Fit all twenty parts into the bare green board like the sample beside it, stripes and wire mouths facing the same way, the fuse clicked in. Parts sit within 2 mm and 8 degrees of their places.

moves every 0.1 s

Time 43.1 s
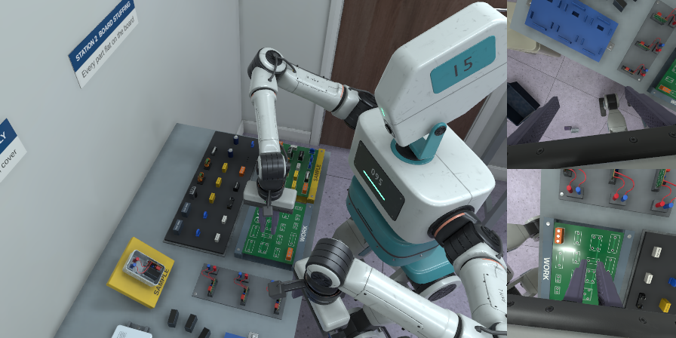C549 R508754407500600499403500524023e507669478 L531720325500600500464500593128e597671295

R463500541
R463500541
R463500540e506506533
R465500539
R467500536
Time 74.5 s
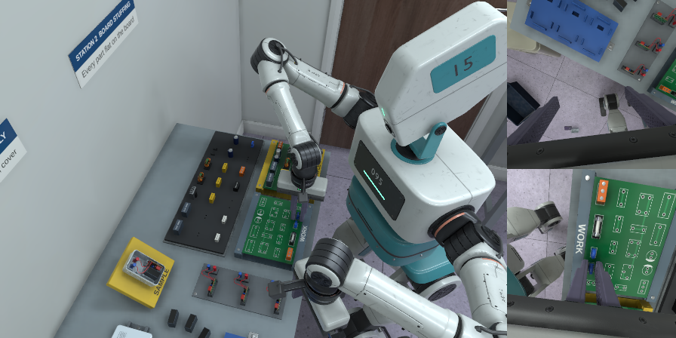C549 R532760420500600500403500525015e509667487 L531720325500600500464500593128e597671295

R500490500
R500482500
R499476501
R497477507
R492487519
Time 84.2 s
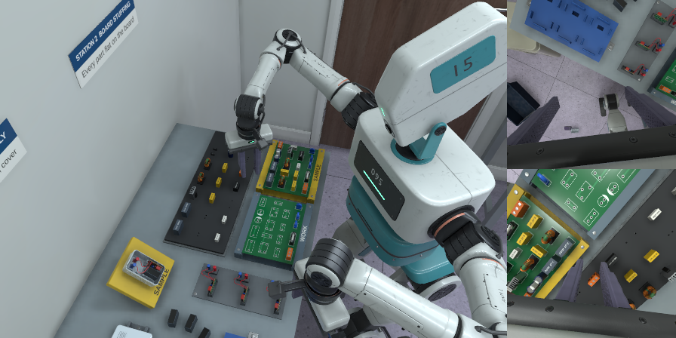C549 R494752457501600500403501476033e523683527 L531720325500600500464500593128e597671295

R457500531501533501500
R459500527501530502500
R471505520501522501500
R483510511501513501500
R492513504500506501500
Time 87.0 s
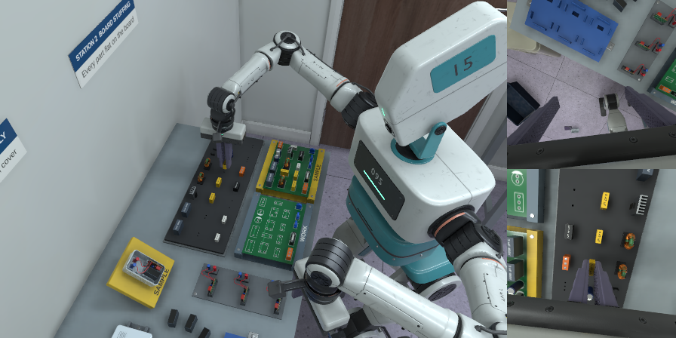C549 R477755467500600500403500525010e522685527 L531720325500600500464500593128e597671295

R520496460
R523500453
R524500451500500500500
R525500451
R524500451e484486465
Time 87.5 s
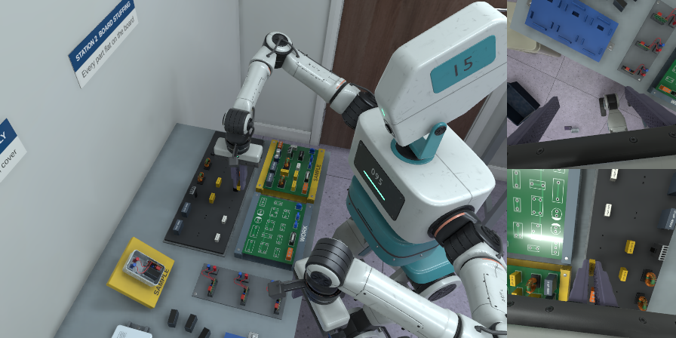C549 R490754442500600501403500525010e514678512 L531720325500600500464500593128e597671295

R524500451e486485462
R524500451e487487459
R524501451e489490457
R524500452
R524500451
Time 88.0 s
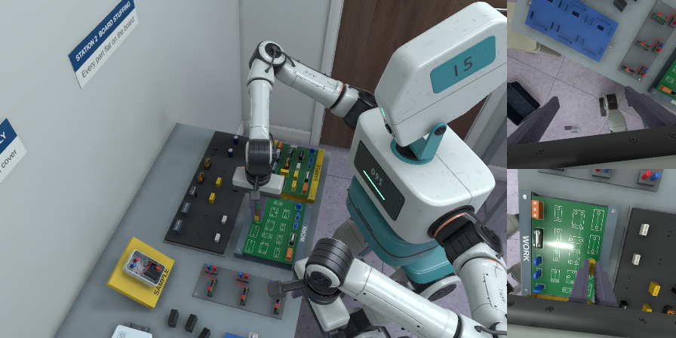C549 R504755415500600501403500525010e508671488 L531720325500600500464500593128e597671295

R524500452
R522502455
R519504460
R513508473e502499472
R507510486e501501485
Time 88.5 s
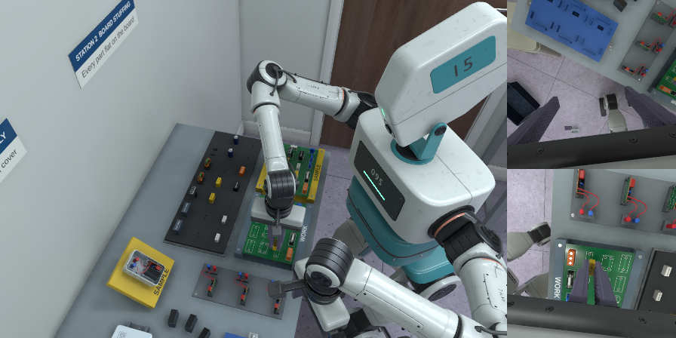C549 R516757393500600501403500525010e507670465 L531720325500600500464500593128e597671295

R502506495
R500502499
R500500500
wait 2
R500501500
R500503500
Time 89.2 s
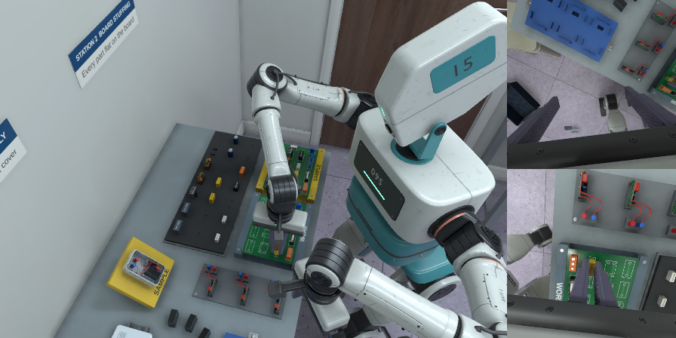C549 R516758391500600500403500525010e507671463 L531720325500600500464500593128e597671295

R500504500
R500505500
R500505500
R500504500
hold
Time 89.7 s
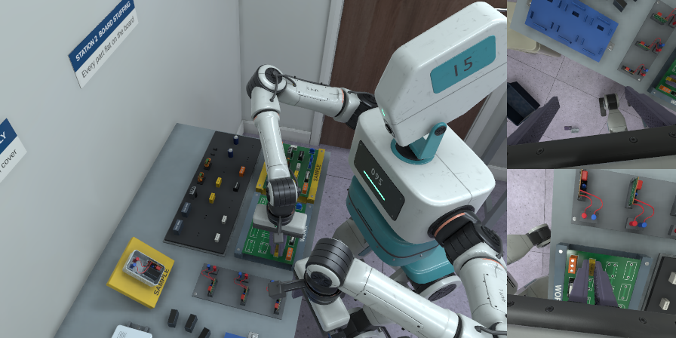C549 R516761391500600500403500525010e507672463 L531720325500600500464500593128e597671295

hold
R500501500500500500507
hold
hold
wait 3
R500497500
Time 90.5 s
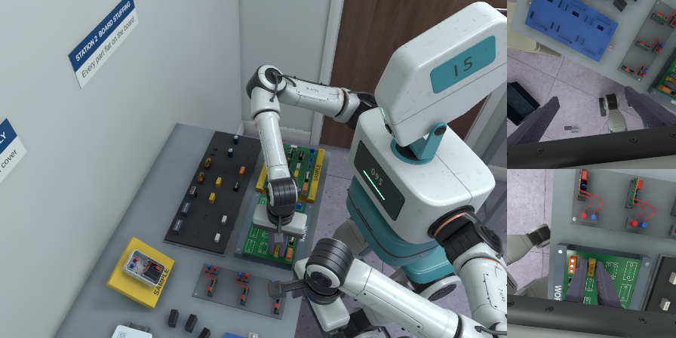C549 R516761391500600500403500525017e507672463 L531720325500600500464500593128e597671295

R500490500
R499485499
R500485500
R499489503
R494495509
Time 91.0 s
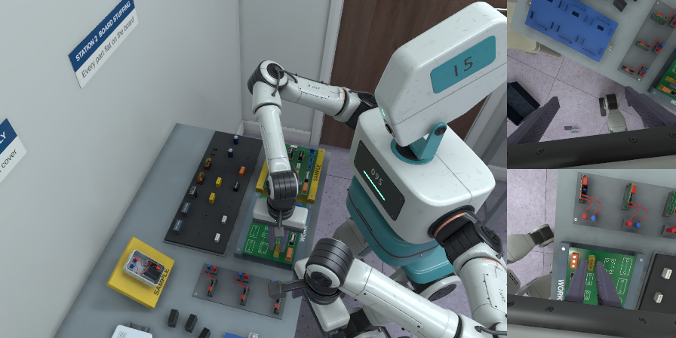C549 R516755392500600500403500525017e508670464 L531720325500600500464500593128e597671295

R487499518500500500516
R478500531
R472500541
R470500545e501504543
R469500545e504504542
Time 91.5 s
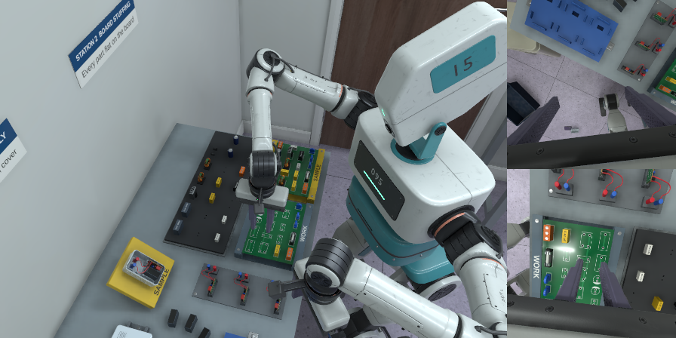C549 R503754409500600499403500525033e507671483 L531720325500600500464500593128e597671295

R469499545
R470500546
R469501545
R469500545
R469500545e511508529
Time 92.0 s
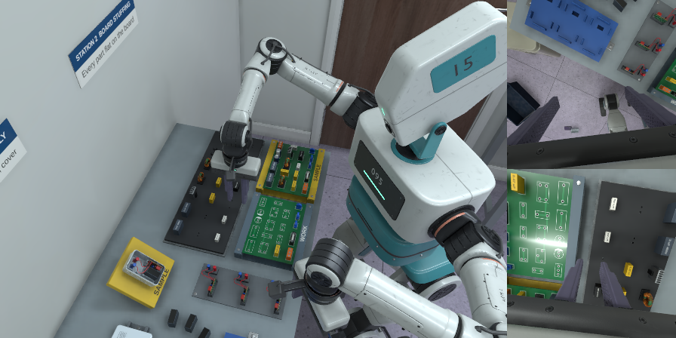C549 R486754434500600499403500525033e510677505 L531720325500600500464500593128e597671295

R470501544e510508524
R472502541e508508519
R476505534
R484509522
R493510511
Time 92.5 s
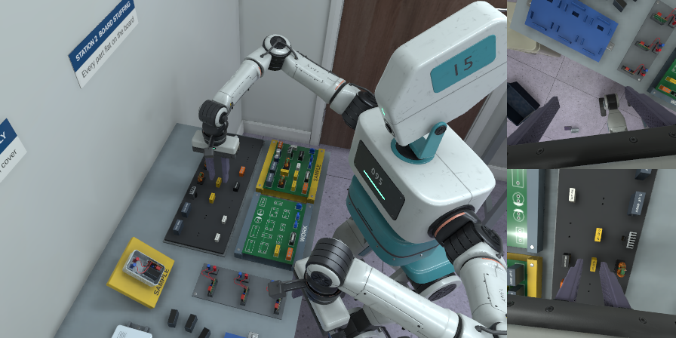C549 R472756453500600499403500525033e514682515 L531720325500600500464500593128e597671295

R498505503
R499501500
hold
hold
R500510500
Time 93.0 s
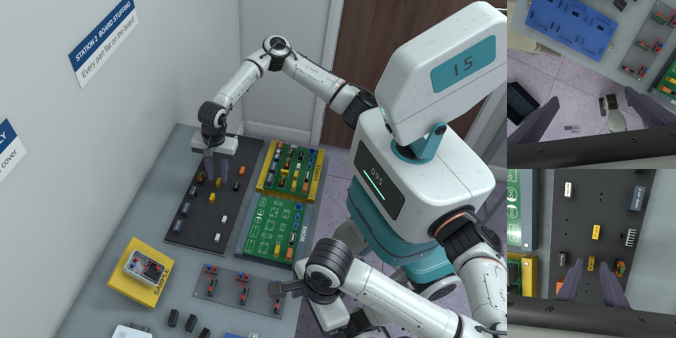C549 R471758454500600500403500525033e514682515 L531720325500600500464500593128e597671295

R501518500
R501515500
R500506500
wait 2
R500500500500500500475
hold
